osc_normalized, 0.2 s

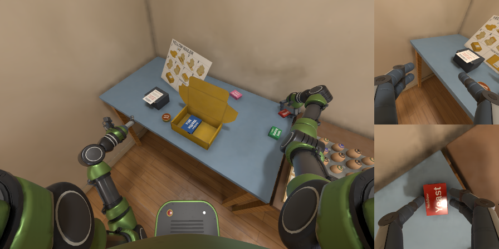R 676 -642 845, 10 -18 -98, -87 -49 0, 48, tips 0 -33 146, 12 33 147, -12 32 147. L 516 325 971, 88 23 -41, 29 -95 9, 86, tips 0 52 145, 12 -51 147, -12 -52 146. Base. Camera 105 -2 1527, 57 0 -82, 0 -100 0

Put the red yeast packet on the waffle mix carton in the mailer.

[0.001, -0.001, -0.004, 0.000, 0.000, 0.000, 0.55, 0.000, 0.018, 0.000, 0.000, -0.018, 0.000, 0.000, -0.018, 0.000, 0.000, 0.000, 0.000, 0.000, 0.000, 0.000, -0.37, 0.000, 0.000, 0.000, 0.000, 0.000, 0.000, 0.000, 0.000, 0.000, 0.000, 0.000, 0.000]
